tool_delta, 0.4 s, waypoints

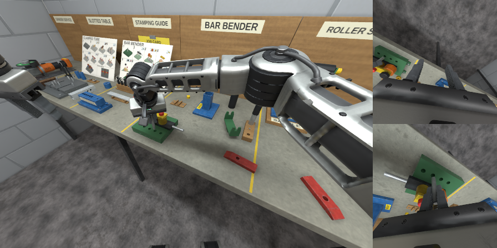R -137 324 383, -10 94 32, -95 0 -30, 11. L -397 213 279, 2 99 16, -99 0 12, 55. Base. Head -3 42. Camera 412, 0 67 74, 100 0 0

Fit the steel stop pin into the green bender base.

R504499507500500500489 L500500500500500500500 B500500500
